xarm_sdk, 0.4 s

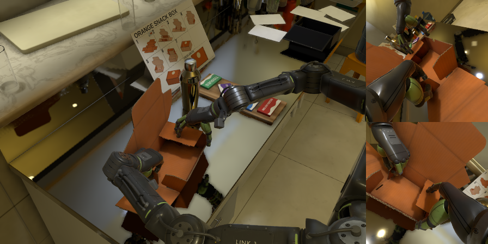R 562 -66 94, 8 8 -99, 97 23 10, 94, tips 15 -5 124, 24 99 125, 7 109 125, -10 40 66, -22 40 59. L 606 100 41, 11 -18 -98, 3 98 -18, 0, tips 17 -33 108, 20 -48 107, 6 -46 60, -10 -43 56, -22 -42 51. Base. Camera 115 620 911, 43 -60 -67, -82 -58 -1
right.set_servo_cartesian([562.4, -65.9, 93.5, 174.5, -3.5, 103.6])
right.set_gripper_position(830)
right.move_thumb(14.8, -4.7, 124.0)
right.move_index(23.5, 98.8, 125.3)
right.move_middle(7.0, 109.1, 124.9)
right.move_ring(-9.7, 39.8, 66.0)
right.move_little(-21.7, 39.7, 59.3)
left.set_servo_cartesian([605.8, 100.4, 41.0, -169.8, 6.5, 179.3])
left.set_gripper_position(0)
left.move_thumb(17.4, -33.1, 108.2)
left.move_index(19.6, -48.4, 107.1)
left.move_middle(6.1, -45.9, 59.6)
left.move_ring(-9.9, -43.3, 55.7)
left.move_little(-21.8, -41.6, 51.2)
base.move(0.0, 0.0, 0.0)

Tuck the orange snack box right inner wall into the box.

right.set_servo_cartesian([564.6, -67.4, 84.5, 176.3, -3.8, 101.9])
right.set_gripper_position(849)
right.move_thumb(14.7, -11.1, 123.1)
right.move_index(23.6, 104.5, 124.3)
right.move_middle(5.0, 114.2, 124.3)
right.move_little(-20.7, 38.6, 59.2)
left.set_servo_cartesian([600.8, 101.5, 17.0, -169.1, 4.8, 179.1])
left.move_thumb(19.5, -55.1, 94.3)
left.move_index(23.2, -34.6, 95.0)
left.move_middle(6.0, -44.9, 62.3)
left.move_ring(-10.1, -43.6, 55.4)
left.move_little(-21.2, -40.8, 52.0)
